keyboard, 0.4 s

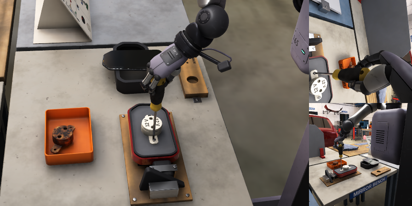R 48 735 877, -18 95 27, -83 0 -56, 25, tips 11 18 104, 19 56 105, 5 57 105, -8 36 47. Base. Camera 969, 4 67 74, 100 -6 0

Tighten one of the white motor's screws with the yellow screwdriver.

> a1 w1 e51 x15
